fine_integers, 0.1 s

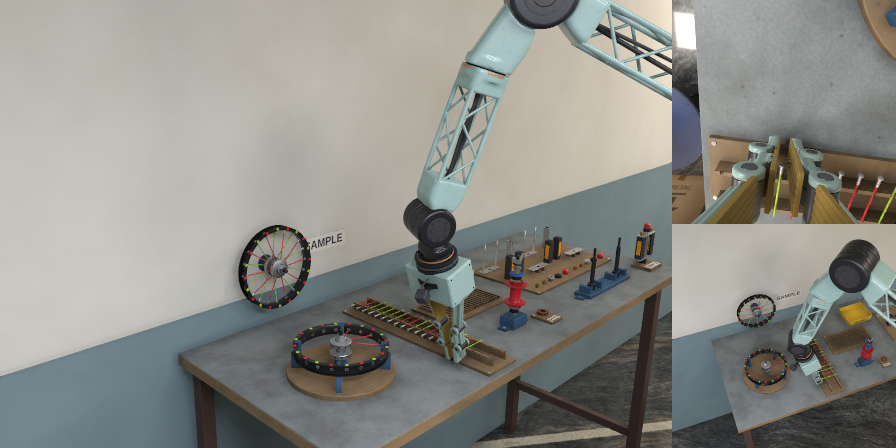R 710 -85 37, -20 -24 -95, 76 -65 0, 10. Base. Camera 802 1319 733, 12 -95 -28, -99 -12 0
71009,-8455,3683,27043,12490,-4331,1001,0,0,0

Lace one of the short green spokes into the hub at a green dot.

71009,-8455,3683,27040,12487,-4340,0,0,2,-1
